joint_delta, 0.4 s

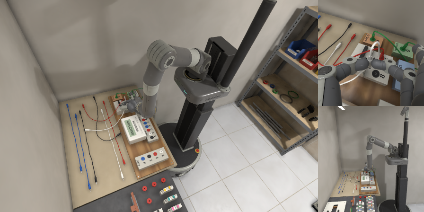R joints -21 57 -5 127 -110 63 -104, 481 -129 984, 26 -81 -53, -94 -33 3, 4, tips 0 -17 159, 30 95 176, 0 11 161, -30 94 176. Torso joints 962. Base. Camera 696 679 1952, -34 -55 -76, -91 40 11

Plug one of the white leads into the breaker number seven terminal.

R480597460504408532605496t500518488i500499501m500475483r500500500 B500500500
